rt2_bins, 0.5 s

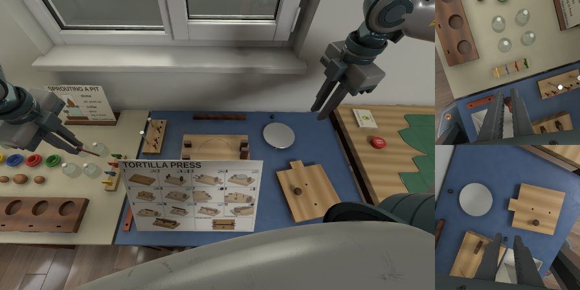R 405 -387 348, 0 0 -100, -100 -1 0, 23. L 489 303 298, 13 4 -99, 91 -39 11, 13. Base. Head -14 57. Camera 122 -18 739, 52 -13 -84, -25 -97 0

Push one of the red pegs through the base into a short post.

0 128 128 128 128 128 128 210 140 100 84 101 146 127 255 128 128 128 128 128
